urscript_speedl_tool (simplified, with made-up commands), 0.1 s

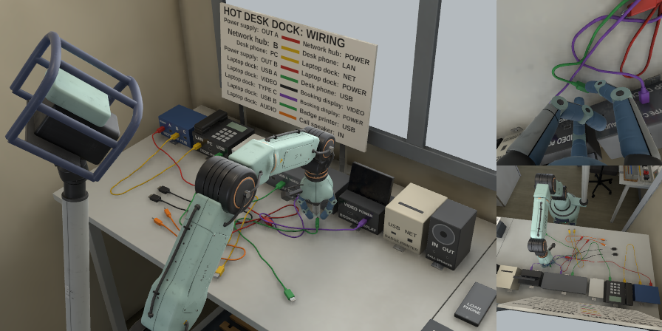R 111 1139 1338, 1 100 6, 11 -6 99, 29, tips 0 28 102, 17 10 147, -17 9 147. Base. Camera 1179, -4 58 81, 100 7 0

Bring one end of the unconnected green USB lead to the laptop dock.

speedl(in_tool([-0.009, -0.005, 0.020, 0.00, 0.00, 0.00]), a=5)
rq_move(204)
set_thumb([0.000, 0.000, 0.000])
set_index([0.000, 0.000, 0.000])
set_middle([0.000, 0.000, 0.000])
set_base([0.000, 0.000, 0.00])
